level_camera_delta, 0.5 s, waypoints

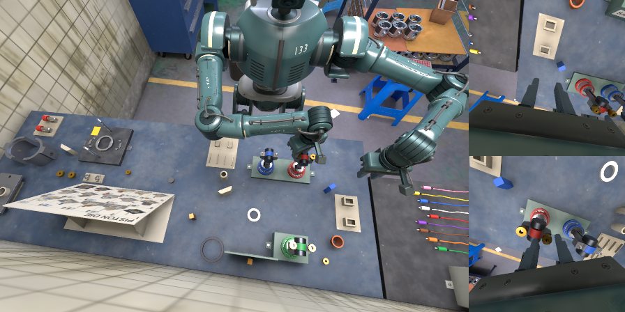R 207 689 319, 0 100 0, -91 0 -41, 32. L 407 664 226, 1 100 1, -99 1 13, 32. Base. Camera 1697, -3 91 41, 100 4 0

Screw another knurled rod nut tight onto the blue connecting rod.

R414473500500500500504 L500500500 B500500500
